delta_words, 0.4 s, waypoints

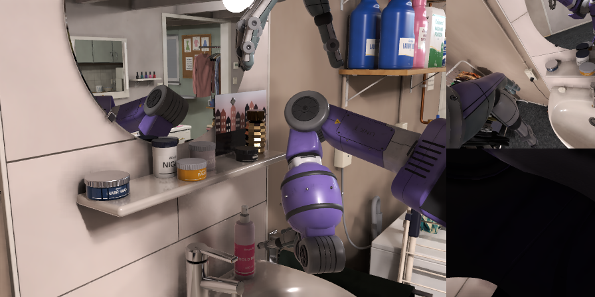R 119 414 978, -67 36 64, 69 0 72, 74, tips 15 2 124, 21 91 126, 4 92 125, -12 92 122. L 85 0 568, 0 100 0, 99 0 13, 96, tips 15 12 123, 21 -106 124, 4 -106 125, -13 -107 122. Camera 1436, 0 20 98, 100 1 0

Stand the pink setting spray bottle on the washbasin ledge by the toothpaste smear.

R right 27 up 6 near 29 cw 5 open 1t500500500i500500500m500500500r500500500 L right 0
